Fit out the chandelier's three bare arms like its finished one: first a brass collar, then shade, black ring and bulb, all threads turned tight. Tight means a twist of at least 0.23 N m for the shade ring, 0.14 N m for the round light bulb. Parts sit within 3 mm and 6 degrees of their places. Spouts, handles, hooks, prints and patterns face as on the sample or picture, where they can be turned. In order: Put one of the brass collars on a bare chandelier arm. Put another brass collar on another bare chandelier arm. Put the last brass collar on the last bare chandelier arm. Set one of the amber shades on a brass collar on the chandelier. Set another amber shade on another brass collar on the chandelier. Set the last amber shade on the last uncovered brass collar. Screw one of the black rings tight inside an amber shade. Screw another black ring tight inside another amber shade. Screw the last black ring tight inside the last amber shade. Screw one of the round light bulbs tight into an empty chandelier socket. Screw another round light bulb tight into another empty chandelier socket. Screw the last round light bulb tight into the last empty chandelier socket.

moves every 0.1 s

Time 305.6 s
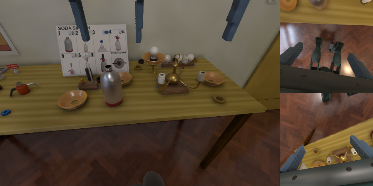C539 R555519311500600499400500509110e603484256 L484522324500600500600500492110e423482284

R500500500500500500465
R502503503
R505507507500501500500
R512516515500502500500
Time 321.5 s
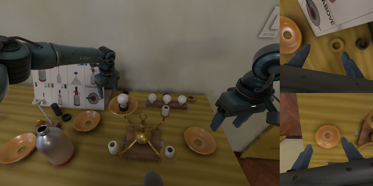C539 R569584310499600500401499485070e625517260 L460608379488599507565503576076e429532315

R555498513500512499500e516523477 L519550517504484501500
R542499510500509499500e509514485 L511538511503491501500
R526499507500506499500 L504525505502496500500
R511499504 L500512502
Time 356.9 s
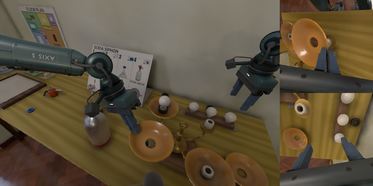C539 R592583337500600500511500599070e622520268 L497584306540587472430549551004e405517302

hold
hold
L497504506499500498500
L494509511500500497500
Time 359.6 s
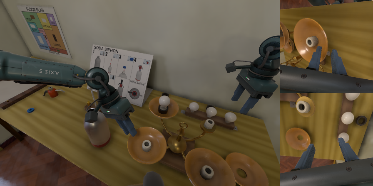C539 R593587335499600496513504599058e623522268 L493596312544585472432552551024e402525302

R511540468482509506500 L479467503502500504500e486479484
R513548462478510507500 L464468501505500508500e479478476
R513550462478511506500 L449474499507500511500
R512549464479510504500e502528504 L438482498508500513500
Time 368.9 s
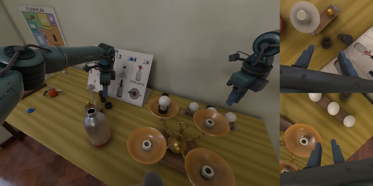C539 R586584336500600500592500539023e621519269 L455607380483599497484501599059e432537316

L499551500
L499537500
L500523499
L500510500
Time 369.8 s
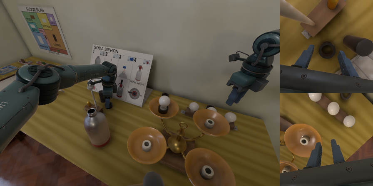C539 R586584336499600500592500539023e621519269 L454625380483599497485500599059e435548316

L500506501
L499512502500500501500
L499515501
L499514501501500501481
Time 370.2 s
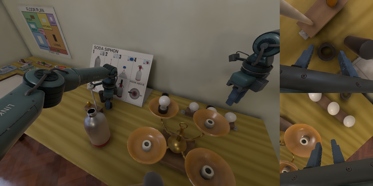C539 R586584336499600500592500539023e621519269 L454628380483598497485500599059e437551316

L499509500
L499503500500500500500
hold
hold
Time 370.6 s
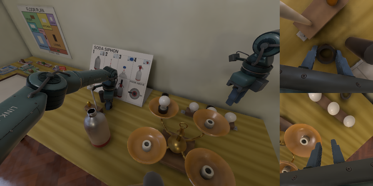C539 R586584336499600500592500539023e621519269 L454631380482598497485500599043e438552316

hold
L501500500500500500496
hold
L500500500
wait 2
L500492500500500500504
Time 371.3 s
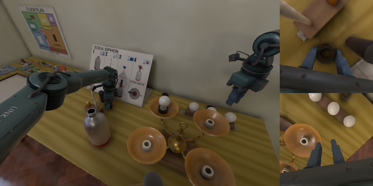C539 R586584336499600500592500539023e621519269 L454631380482598497485500599042e438552316

L500482501
L500465501
L501453499500498500500
L505444494501493499500e483461498
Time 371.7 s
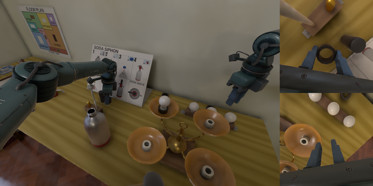C539 R586584336499600500592500539023e621519269 L454618380482598498484500599042e434544316

L510444486502487498500e482457496
L518452475503475497500
L526463464504464496500
L531475458504458496500
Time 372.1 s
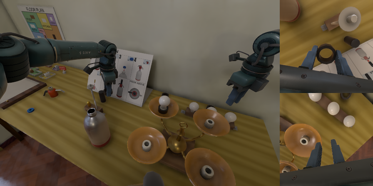C539 R586583336499600500592500539023e621519269 L461598370487599497452496588042e425527313

L533483456504456495500
L533488454503454495500
L533488454502454495500e494479492
L534488454501454495500e499478492
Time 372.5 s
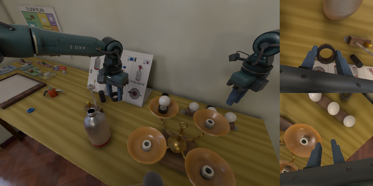C539 R586583336499600500592500539023e621519269 L475591351496600497408497540042e420517309

L534488455500454495500e502478492
L534488455498454495500
L534487455497454496500
L534487455497454496500
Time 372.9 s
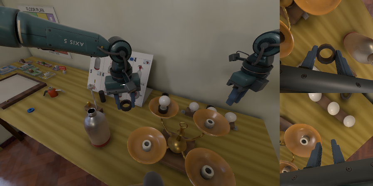C539 R586583336500600500592500539023e621519269 L489586332504600496403503475042e421508305

L533487455496454496500
L533488454495454496500e517473489
L533492455494455496500e521472488
L530503458493459496500e525477490
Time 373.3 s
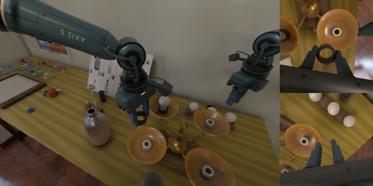C539 R586584336500600500592500539023e621519269 L503582313513599496440504420042e429497301

L525514465493464496500e527485493
L516519478495477498500e522494498
L507517491498490499500
L502511498
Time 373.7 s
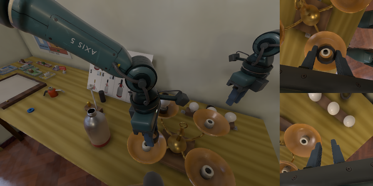C539 R586583336499600500592500539023e621519269 L510588303518598494471500404042e438493299

hold
hold
hold
L496504500500498500508
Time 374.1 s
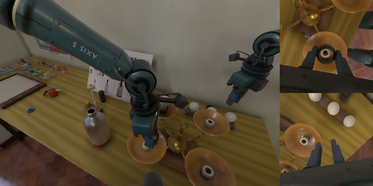C539 R586583336499600500592500539023e621519269 L510589303518598495472500404042e438493300

L492508501500497500500
L491512501500497500500
L493514501500497500500
L496513500
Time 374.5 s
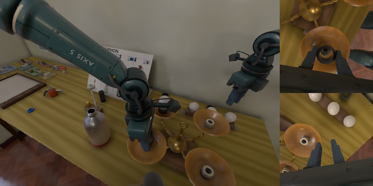C539 R586583336499600500592500539023e621519269 L507594303518598495476500403043e438494300

L499511500
L500510500
L500510500
L500510500
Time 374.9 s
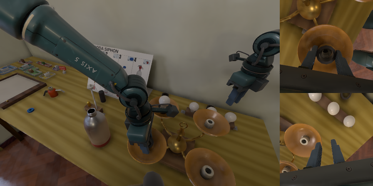C539 R586583336499600500592500539023e621519269 L507599303518598495476500403043e440495301

L500509500
L500506500
hold
hold
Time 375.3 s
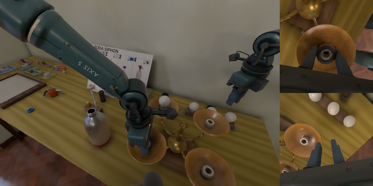C539 R586583336499600500592500539023e621519269 L507601303518598496476500403043e442496302

L499501499500524500500
L499501499500549500500
L499501499500560500500
L499501499500561500500
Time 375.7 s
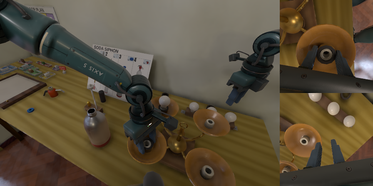C539 R586583336499600500592500539023e621519269 L506601303511598485421500438043e437505307

L498501500500561500500
L498501500500562500500
L498501501500562500500
L499501501500561500500
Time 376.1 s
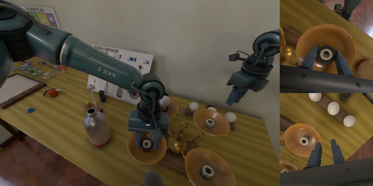C539 R586583336500600500592500539023e621519269 L506601303496598481403500523043e439515312

L499501501501561500500
L499501502501561500500
L500501502500561500500e515503501
L500501502501560500500
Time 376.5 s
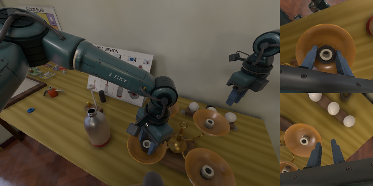C539 R586583336500600500592500539023e621519269 L505601303483598492456500590043e445519313

L501501502501561500500
L501501502500561500500
L502501502500561500500
L502501501500561500500e498499500
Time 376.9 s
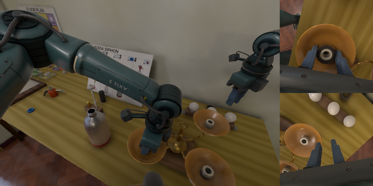C539 R586584336500600500592500539023e621519269 L505601304482598508542500591043e447519313

L502501501500561499500
L503501501500561499500
L503501500500561500500
L503501500500561499500e483499499
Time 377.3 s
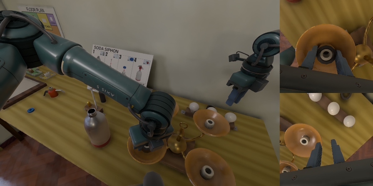C539 R586584336500600500592500539023e621519269 L506601304495598519597500525043e443519313

L503501499500560499500
L502501499500560500500
L502501499500561500500
L502501498500561500500
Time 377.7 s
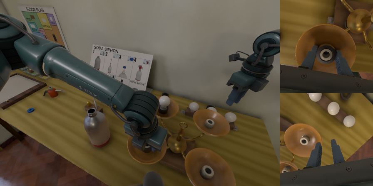C539 R586584336499600500592500539023e621519269 L506601304509598517587500451043e434520313

L501501498500560500500
L501501498500556500500
L500501499500537500500e491503499
L500501499500515500500
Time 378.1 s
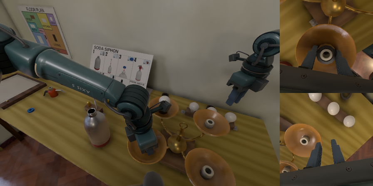C539 R586584336499600500592500539023e621519269 L507601304518598506530500405043e427523312

hold
hold
L500501500500500500510
hold
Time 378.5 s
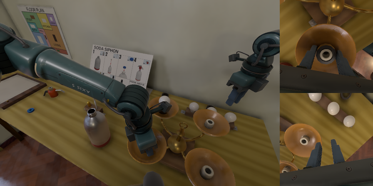C539 R586584336499600500592500539023e621519269 L507602304518598505527500404052e427523312

L500500500
L500499500500499500500
L500499500499497500500
L500500500496479500500
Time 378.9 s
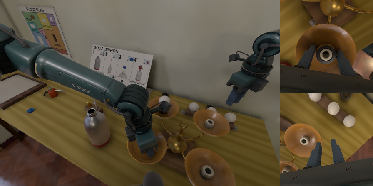C539 R586584336499600500592500539023e621519269 L507602303518598505529500404053e427523312

L500500500492457499500
L500500500490446499500e503498500
L499500500490443499500
L499500500490443499500
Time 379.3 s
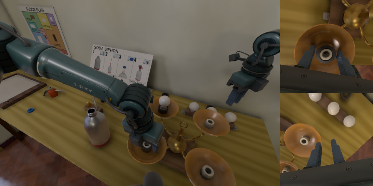C539 R586583336499600500592500539023e621519269 L506601303515599505589488456053e428522312

L500500500491443499500e504497500
L500500500491443500500
L500500500491443500500
L500499500492442499500e503497500
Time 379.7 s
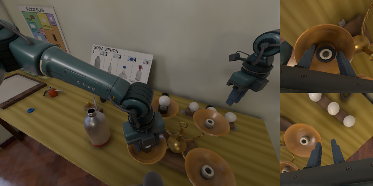C539 R586583336499600500592500539023e621519269 L506601303512599504592487538053e429521313

L500500500492442500500
L500500500493443500500e506494499
L500500500493443500500
L499499500494442500500
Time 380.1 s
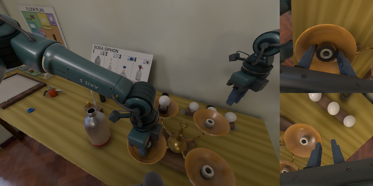C539 R586583336499600500592500539023e621519269 L506601303510599503533494594053e431519312

L499499500494442500500e504494499
L500500500494443501500
L500500500495443501500e507493499
L500500500495442501500
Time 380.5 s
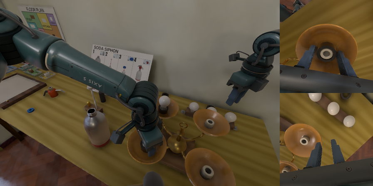C539 R586584336499600500592500539023e621519269 L506601303506600502452501587053e434517312

L500499500496442500500e506490497
L500500500496442501500
L500500500496442501500
L500500500497442501500e508490497
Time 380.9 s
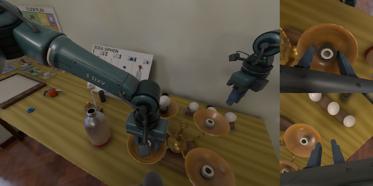C539 R586583336499600500592500539023e621519269 L506601303504600501402504521053e436514311

L499499500498442501500
L500499500498443502500
L500500500498442502500
L500500500498442501500e510486494
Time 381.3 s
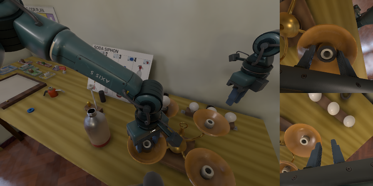C539 R586584336500600500592500539023e621519269 L506601303501600501419501441053e440509310

L500499500499445501488
L499499500499464501500
L500500499500485501500
L500500500500497500500
